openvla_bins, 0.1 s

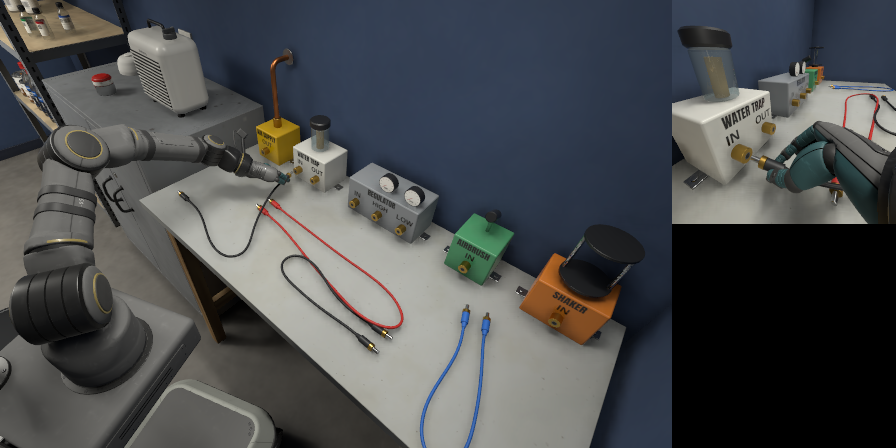R -151 -132 1016, 41 12 90, 81 42 -42, 3, tips 14 28 105, 14 51 106, 5 38 53. Base. Camera 651, 3 -72 -69

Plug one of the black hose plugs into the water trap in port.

130 127 129 129 129 127 0 128 128 128 128 128 128 128 128 128 128 128 128
